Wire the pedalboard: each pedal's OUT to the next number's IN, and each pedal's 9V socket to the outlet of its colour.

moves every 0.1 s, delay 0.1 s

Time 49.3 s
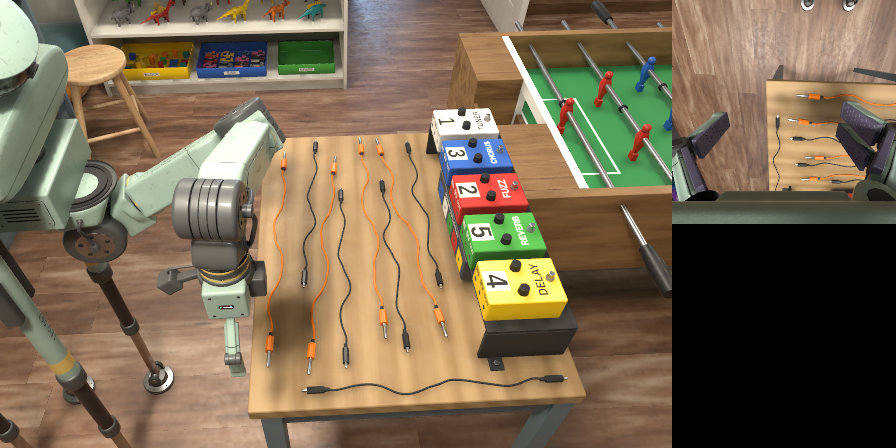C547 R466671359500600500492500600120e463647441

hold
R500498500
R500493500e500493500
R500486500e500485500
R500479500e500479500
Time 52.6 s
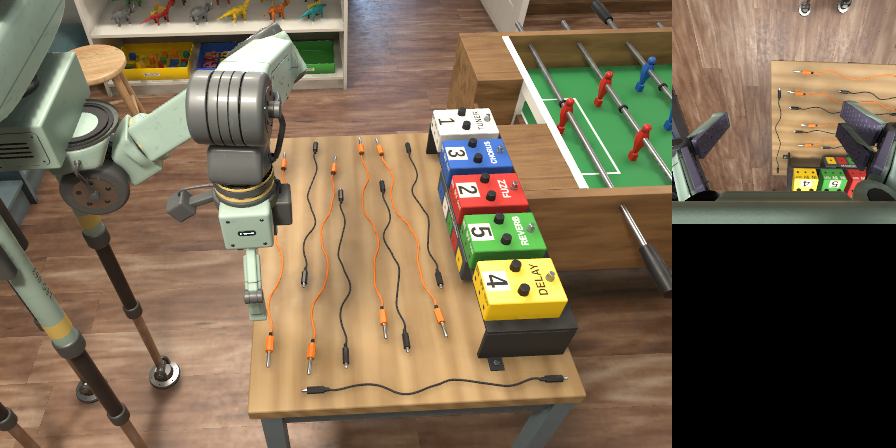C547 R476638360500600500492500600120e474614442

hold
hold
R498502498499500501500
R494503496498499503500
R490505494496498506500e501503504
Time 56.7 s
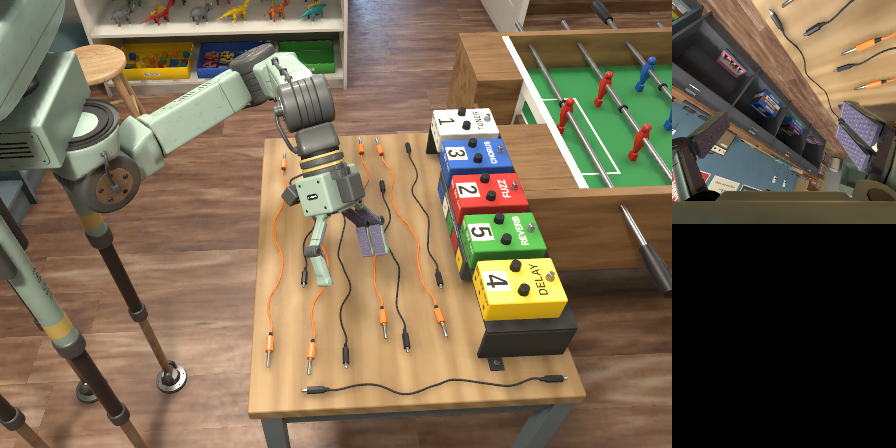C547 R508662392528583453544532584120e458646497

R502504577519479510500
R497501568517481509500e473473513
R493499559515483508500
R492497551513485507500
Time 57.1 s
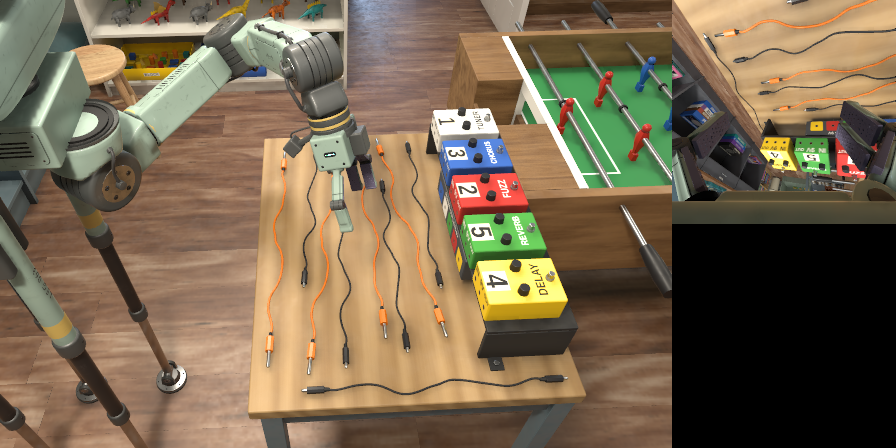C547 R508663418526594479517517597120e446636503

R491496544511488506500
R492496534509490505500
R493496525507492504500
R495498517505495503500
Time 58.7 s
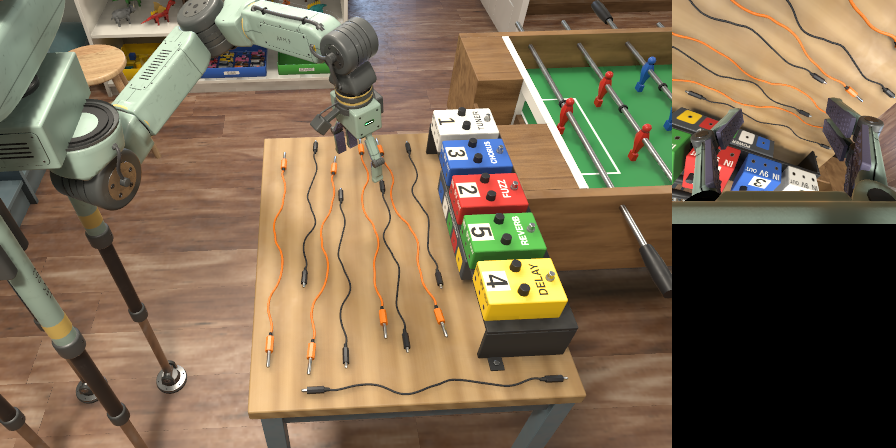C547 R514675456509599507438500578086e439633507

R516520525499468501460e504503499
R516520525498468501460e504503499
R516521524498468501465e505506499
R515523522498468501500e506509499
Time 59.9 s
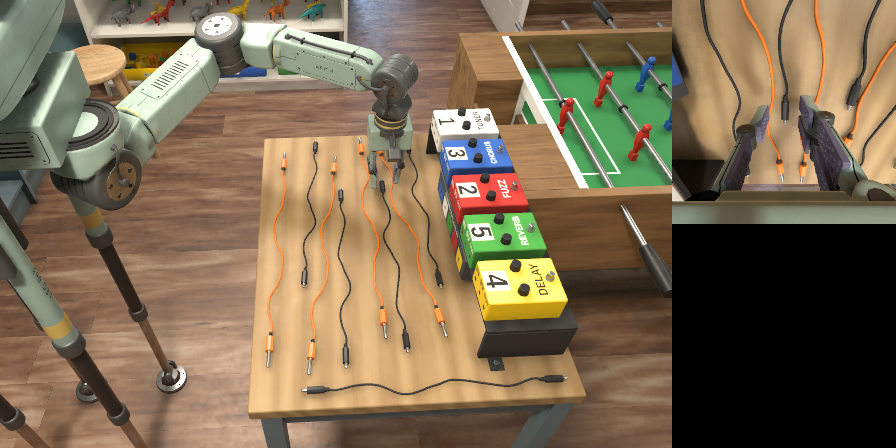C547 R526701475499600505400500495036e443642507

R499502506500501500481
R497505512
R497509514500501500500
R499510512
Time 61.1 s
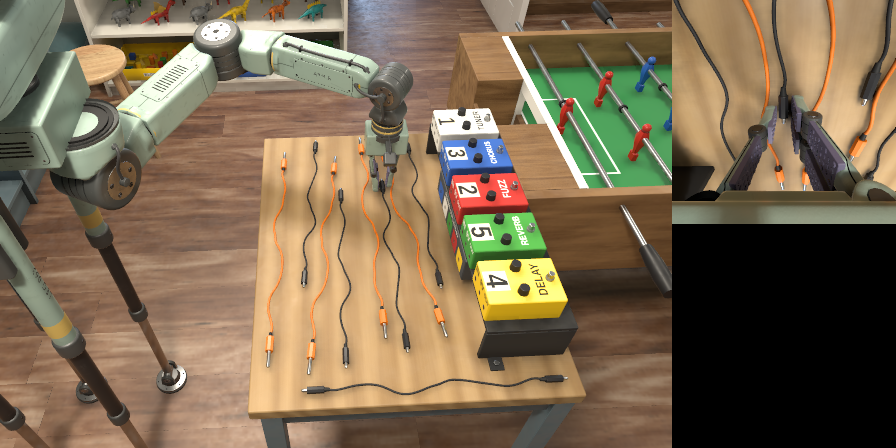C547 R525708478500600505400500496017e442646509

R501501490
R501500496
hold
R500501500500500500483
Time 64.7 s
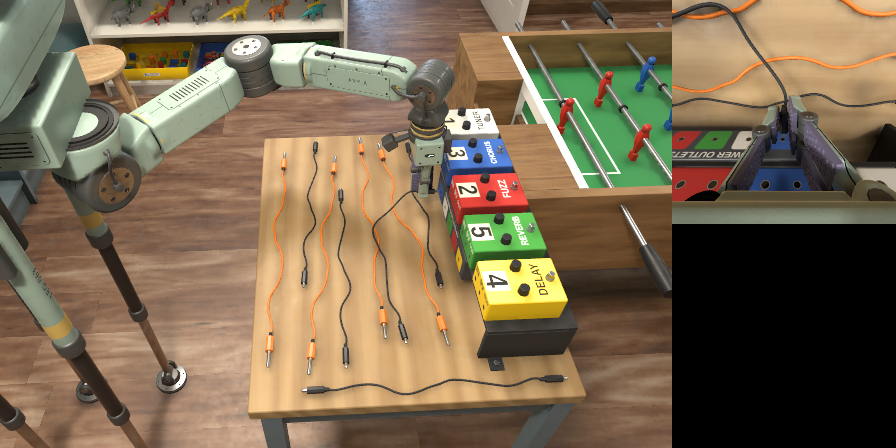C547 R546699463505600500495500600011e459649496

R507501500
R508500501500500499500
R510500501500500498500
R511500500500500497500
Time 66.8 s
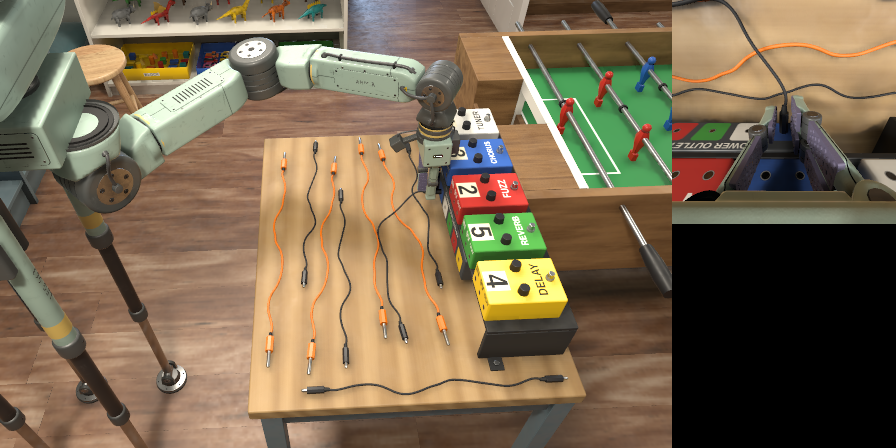C547 R548699463505600500494500600017e461648494

R480472501500499500519
R472476503500491500500e479485516
R468488503500481500500e475489519
R469496504500474500500e478494517
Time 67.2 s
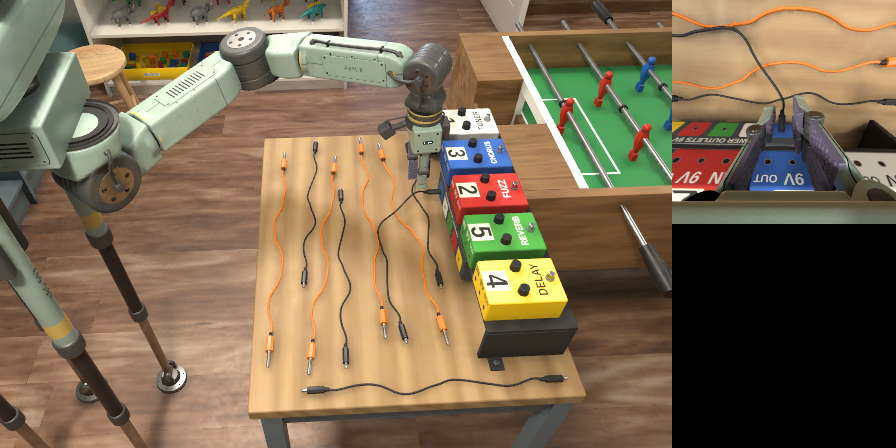C547 R539690464506600501485500599028e453643501

R472499503499471501500e480495514
R473500503499469501500e481493512
R474500503500469501500e481494511
R473500503500469501500e481493510
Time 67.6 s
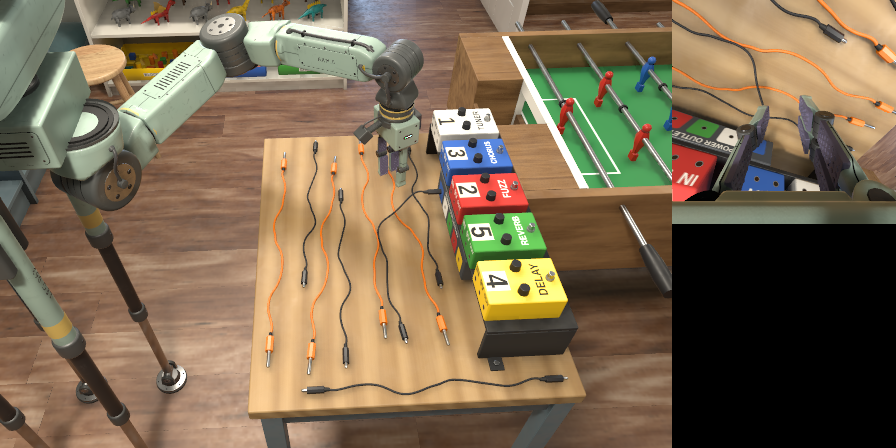C547 R525689465505600503440500580036e444640506

R473500503500469500500e481493509
R473500503500469500500e480493509
R473501503499469501500e480492508
R474503503499469501500
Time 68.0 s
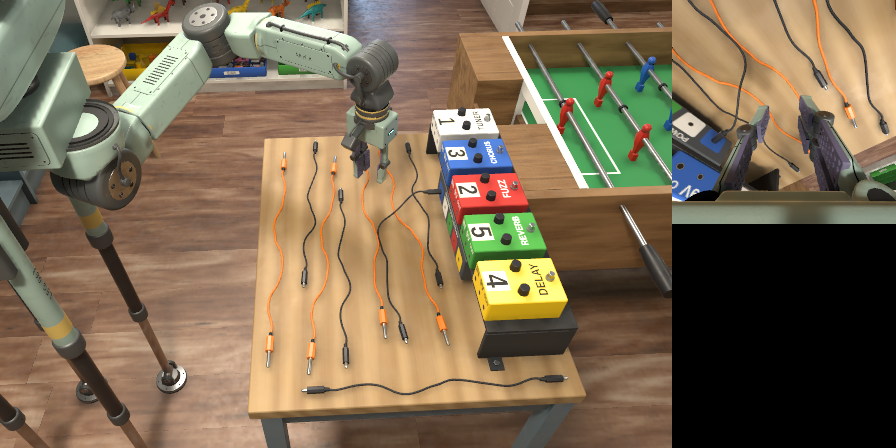C547 R513690466503600505410500544036e435637510

R475506503500469501500
R478512503500470500500
R483518502500473500500
R490522501500483501500e494504504
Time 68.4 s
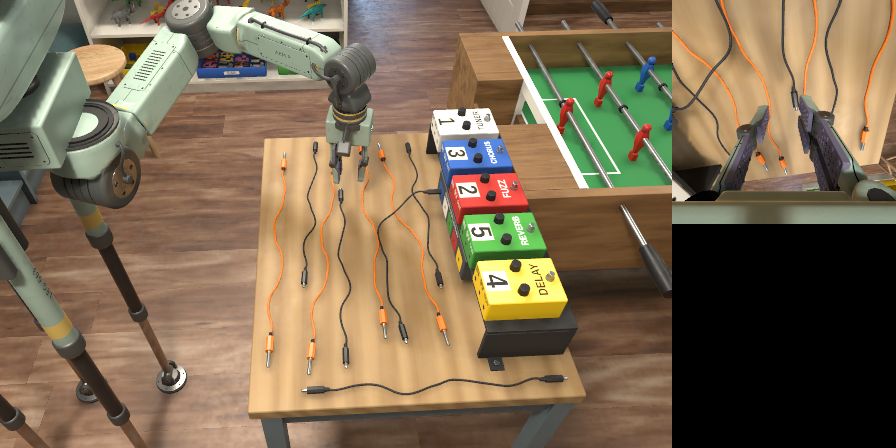C547 R505693468501600505400501507036e428637513

R496523500e499505502
R499515500
R500506500
hold
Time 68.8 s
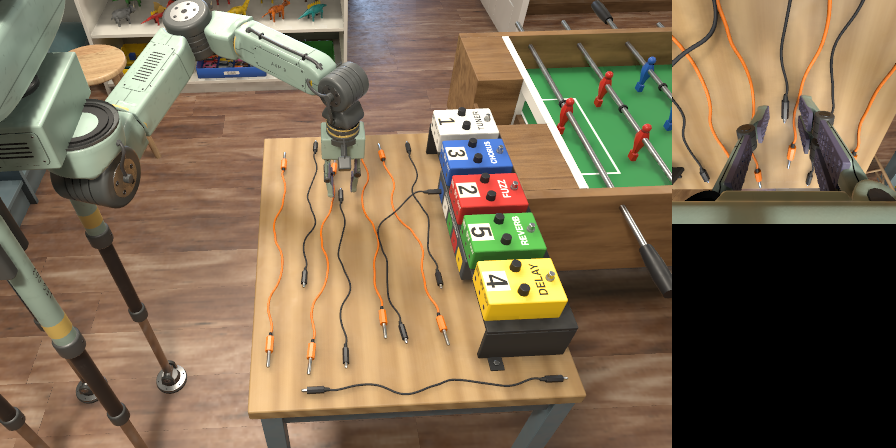C547 R503701468500600506400500496036e428638514

hold
R500503487500501500483
R500506475
R501508471
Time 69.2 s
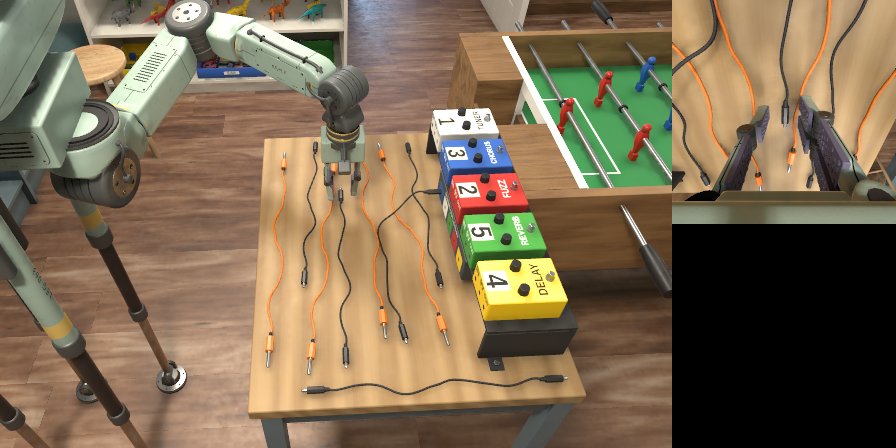C547 R503702462500600505400500497032e431639513

R501509476
R500510484
R500509492
R500508497e501501500
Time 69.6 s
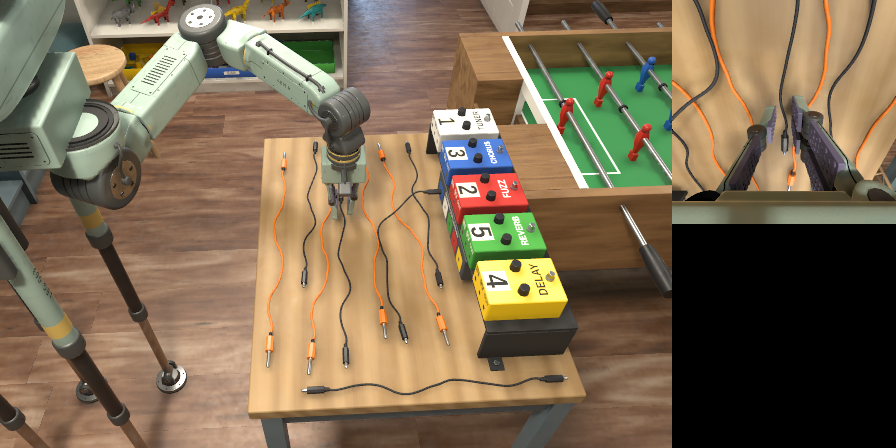C547 R503706455500600506400500497019e436640511

R500507501
R500504508
R500502515
R499500520
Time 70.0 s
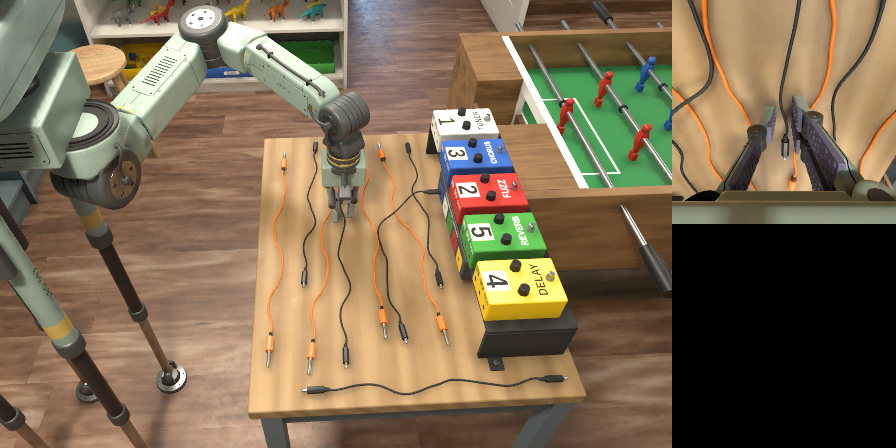C547 R503708459500600505400500497019e434641512

R499500522
R500500521
R500500516
R500500509e494498502
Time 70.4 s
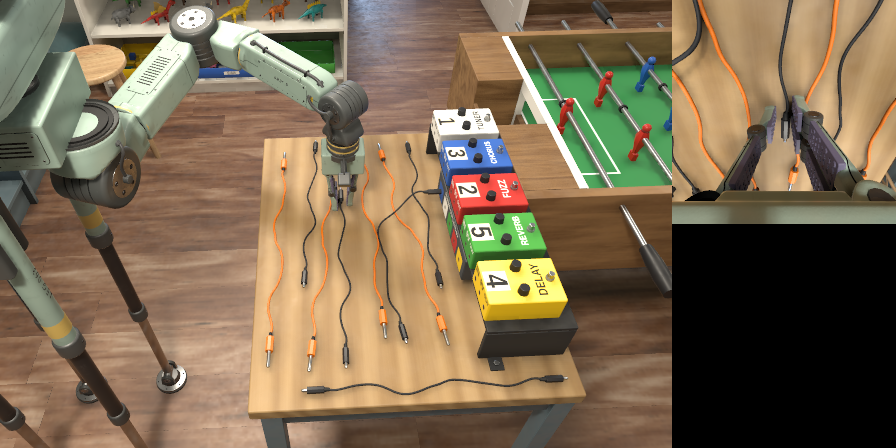C547 R503708467500600505400500497019e429642515

R500500503e497498501
Re499498500
R500500500500500500481
hold
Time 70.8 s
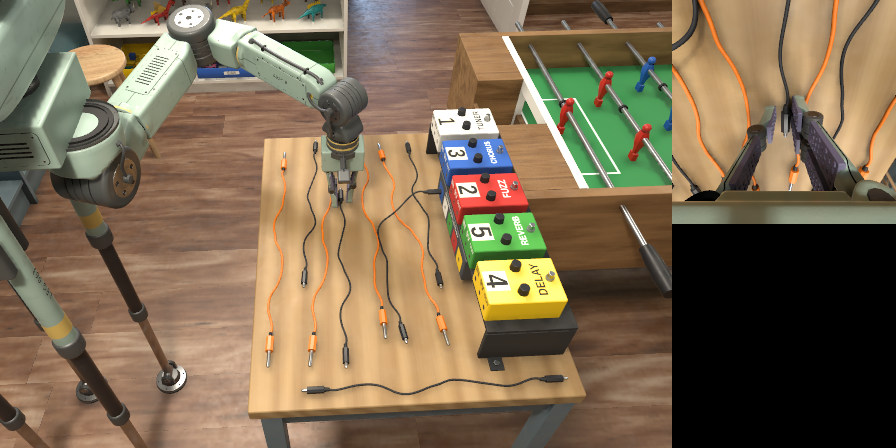C547 R503708467500600505400500497014e428642515

R500500500
hold
hold
hold
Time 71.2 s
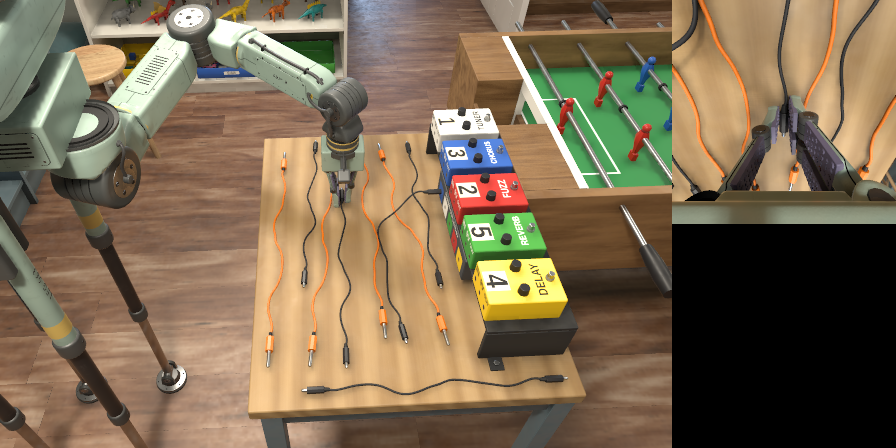C547 R503708467500600505400500497011e428642515

hold
hold
R500483500500503500500
R501466499500507500500
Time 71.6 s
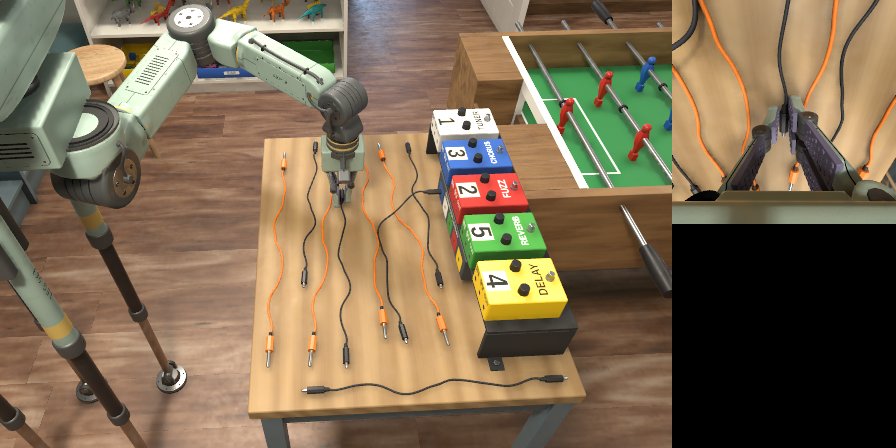C547 R503706467500600505400500499011e428641514

R505461497500517500500e501485496
R510467494500527500500e508489494
R517476488500531500500e516495492
R523485484500532500500e524500489
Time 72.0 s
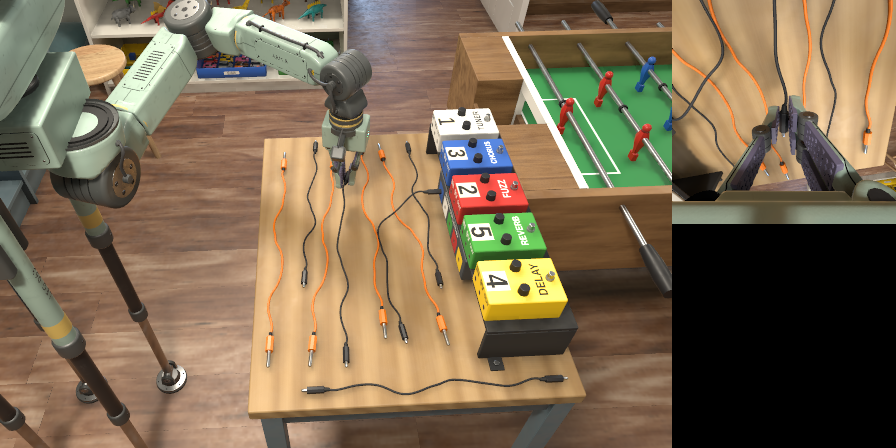C547 R507691464502600505406500533011e431636512

R528492482500532500500e529504487
R530497481500532500500e530506486
R529500481500531499500e529507485
R528501481500531499500e526507485
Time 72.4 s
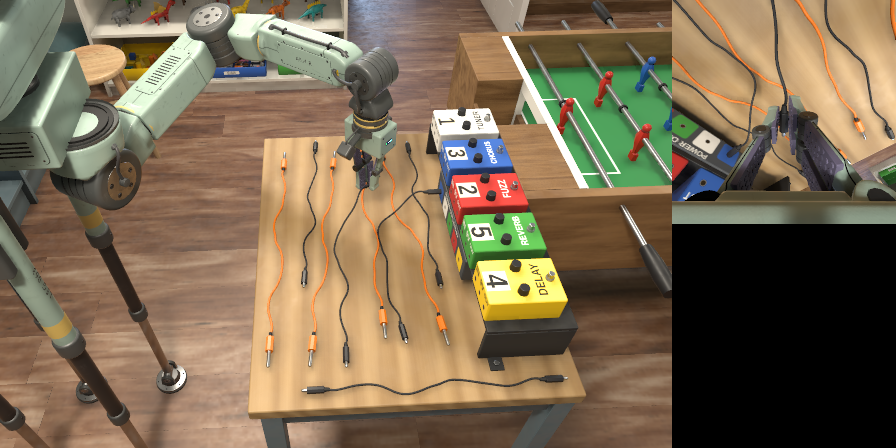C547 R521689455504600503436500577011e444639506

R528500481500531499500e526505483
R529500480500532499500
R529500480500533499500
R530502480500531499500
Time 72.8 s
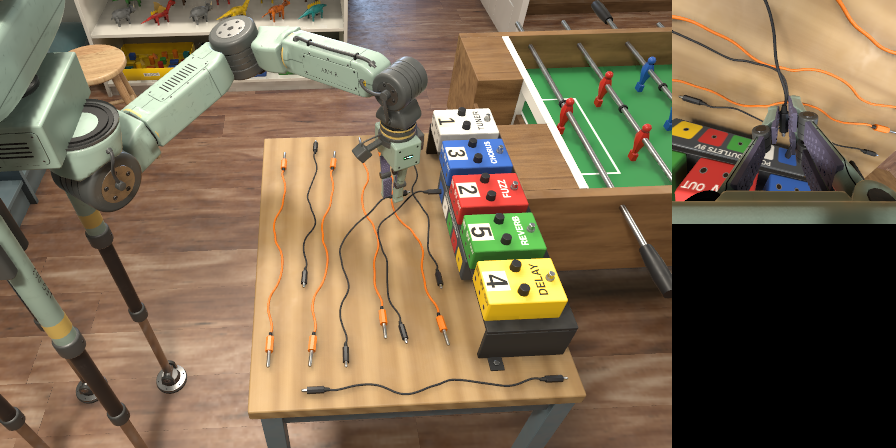C547 R532689448505600501473500596011e456642498

R532507480500522499500
R533514480501512499500e526507474
R525521486500505499500e519508481
R513522495500501499500e508509493
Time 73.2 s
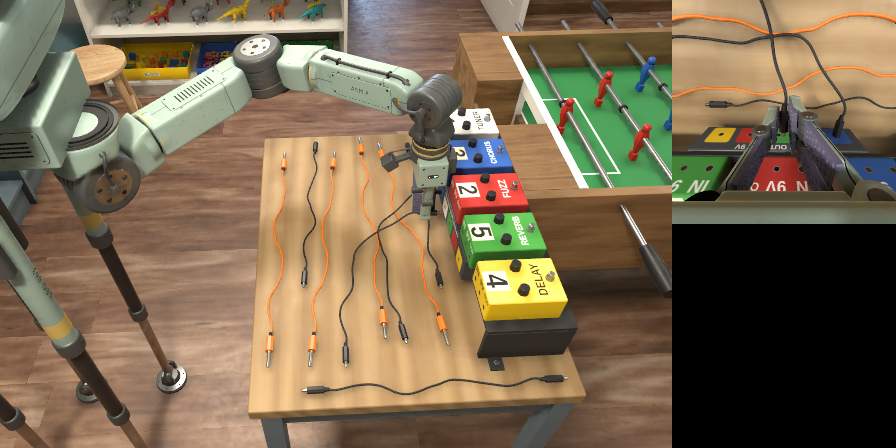C547 R545695440505600501495500600011e466645488

R504515500
hold
hold
hold
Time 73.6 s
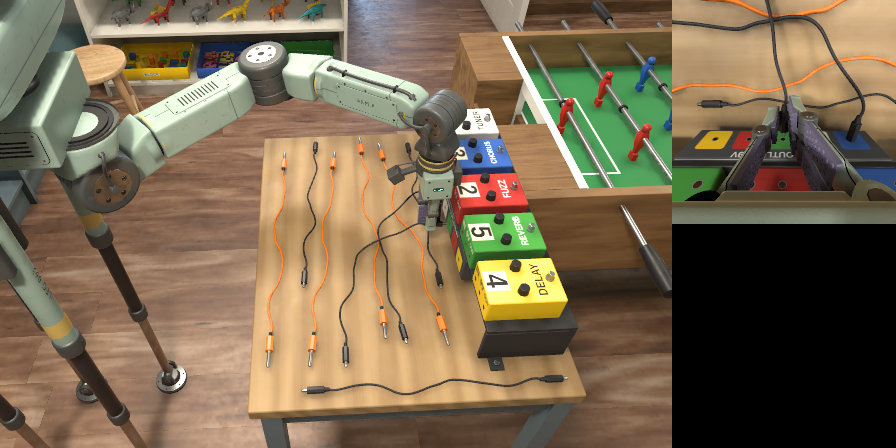C547 R546699440506600500495500600011e467647488

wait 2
R503500500
R505500500
R506500500
R507500500
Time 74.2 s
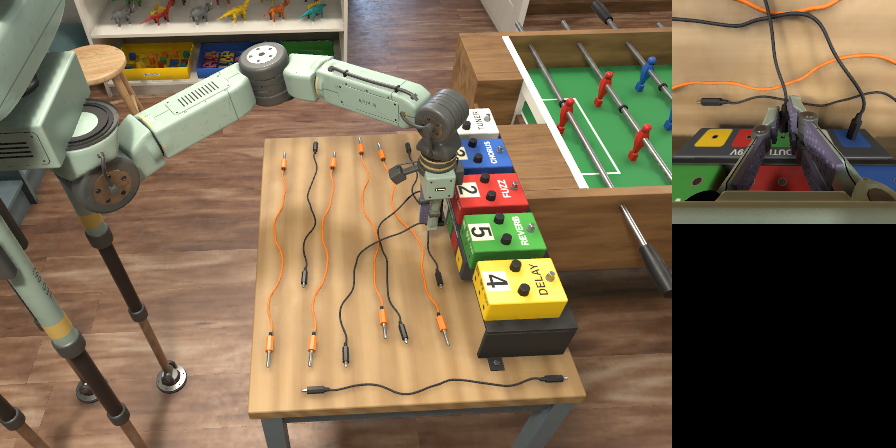C547 R547699440505600500495500600011e468647487

R508500500500500499500
R510500501500500498500
R512500501500500496500
R514500501500500495500
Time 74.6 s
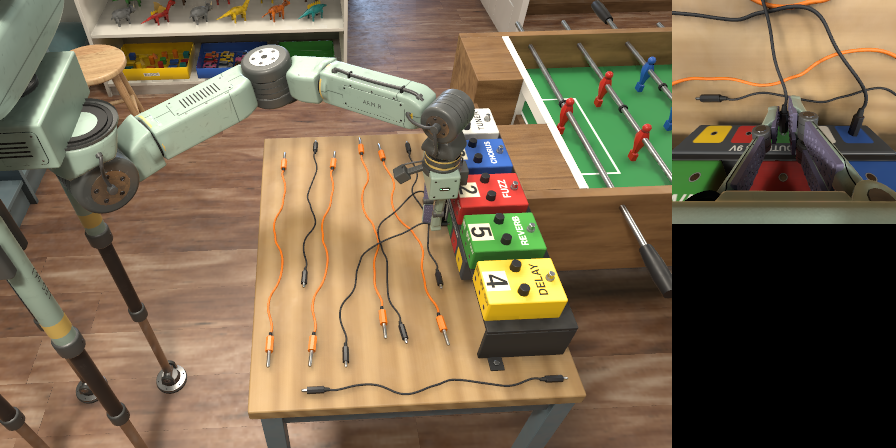C547 R549699440505600500495500600011e469648485

R513500501
hold
hold
R504500500500499498500
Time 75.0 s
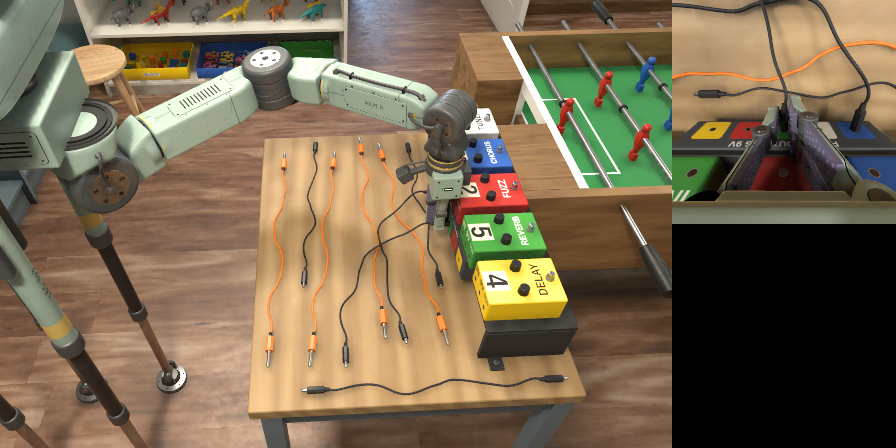C547 R550699440506600500495500600011e469648485

R500500500500499500500
R499499500500500500500
hold
hold
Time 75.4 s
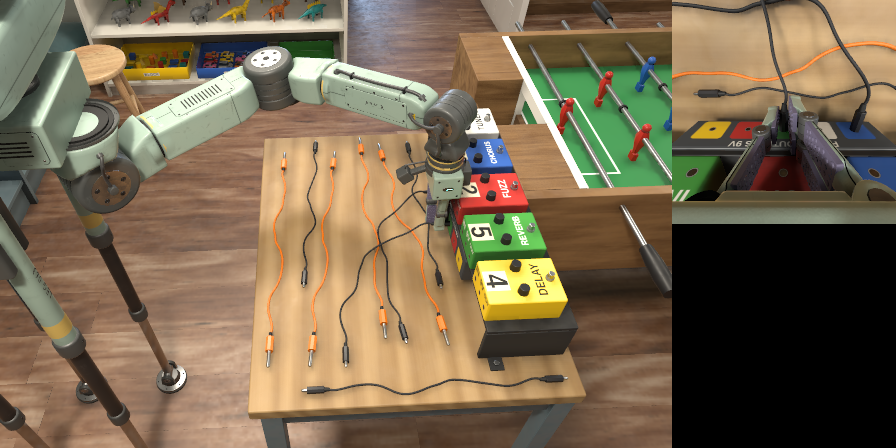C547 R550699440505600500495500600011e469648485

R500499500500500500510
R499499500500500500506
hold
hold
